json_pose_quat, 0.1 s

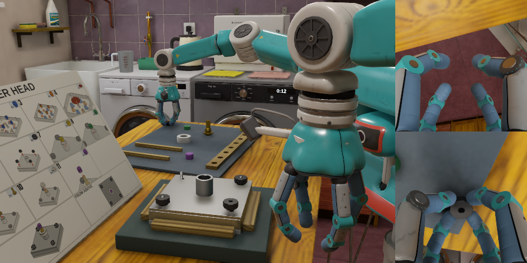R 414 -729 25, 1 1 -100, 49 -87 0, 21, tips 0 -17 123, 17 0 122, 0 18 122, -17 0 122. L 386 274 145, 1 0 -100, 0 -100 0, 38, tips 0 25 123, 26 0 123, 0 -26 123, -26 0 123. Base. Camera 606 666 383, -20 -94 -27, -98 21 -1
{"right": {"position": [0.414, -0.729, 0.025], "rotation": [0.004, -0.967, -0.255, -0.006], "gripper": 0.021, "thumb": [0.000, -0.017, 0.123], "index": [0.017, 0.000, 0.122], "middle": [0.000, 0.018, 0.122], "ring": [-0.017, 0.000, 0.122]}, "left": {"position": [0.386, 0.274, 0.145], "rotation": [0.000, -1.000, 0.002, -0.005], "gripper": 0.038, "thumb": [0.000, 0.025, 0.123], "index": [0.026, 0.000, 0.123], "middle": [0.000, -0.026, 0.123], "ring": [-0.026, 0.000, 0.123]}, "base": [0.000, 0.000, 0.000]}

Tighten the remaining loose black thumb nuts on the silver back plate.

{"right": {"gripper": 0.003, "thumb": [0.000, 0.000, 0.114], "index": [-0.007, 0.000, 0.108], "middle": [0.000, -0.006, 0.108], "ring": [0.007, 0.000, 0.108]}, "left": {"position": [0.388, 0.261, 0.144], "rotation": [0.001, -0.997, -0.077, -0.004]}}
